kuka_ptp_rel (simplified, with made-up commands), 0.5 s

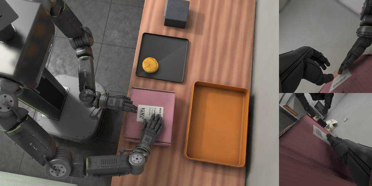R joints 42 31 -45 62 107 -61 -82, 568 -135 43, 8 36 -93, 19 91 37, 23, tips 47 87 62, 22 120 82, 4 125 89, -15 120 83, -33 103 72. L joints 16 3 -68 94 -77 -71 85, 482 -75 121, 85 4 -53, -53 -2 -85, 18, tips 13 -24 105, 20 -55 105, 5 -54 105, -9 -34 55, -18 -33 50. Torso joints 801. Base. Camera 564 -309 1284, -6 26 -96, 97 23 0

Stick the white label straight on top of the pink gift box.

R: PTP_REL {A1 -6.21, A2 2.07, A3 2.27, A4 5.41, A5 -1.41, A6 1.88, A7 -0.23}
R: GRIP(24.4)
R: SET_index({index_x 0.8, index_y 1.3, index_z -1.5})
R: SET_middle({middle_x -0.8, middle_y 4.8, middle_z -5.5})
R: SET_ring({ring_x 0.1, ring_y 1.4, ring_z -1.0})
L: PTP_REL {A1 -12.92, A2 -4.16, A3 13.87, A4 12.33, A5 -10.66, A6 -1.18, A7 -11.91}
L: GRIP(18.8)
